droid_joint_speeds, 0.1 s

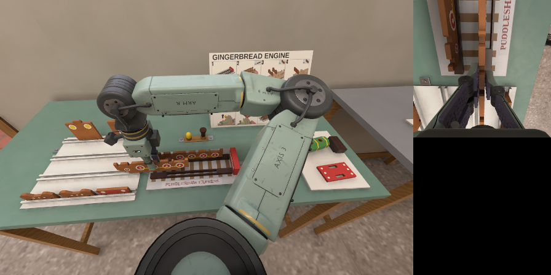R joints 45 105 -74 133 -68 91 1, 526 142 70, 1 0 -100, -100 0 -1, 8. Torso joints 618. Base. Head -5 48. Camera 235 -7 500, 67 -6 -74, -8 -100 0

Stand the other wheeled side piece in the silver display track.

[0.78, -0.21, 0.21, 0.28, 0.03, 0.18, -0.48, 0.93, 0.000, 0.000, 0.000, 0.00, 0.00, 0.00]
